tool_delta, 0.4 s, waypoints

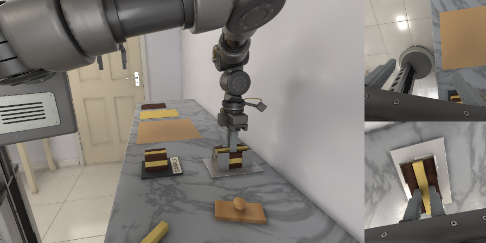R 152 281 596, 0 100 0, 16 0 -99, 16. L -329 29 973, 0 100 0, 98 0 -19, 110. Base. Camera 352, -1 30 95, 100 3 0

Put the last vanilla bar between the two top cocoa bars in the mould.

R500500500500500500515 L500500500 B500500500
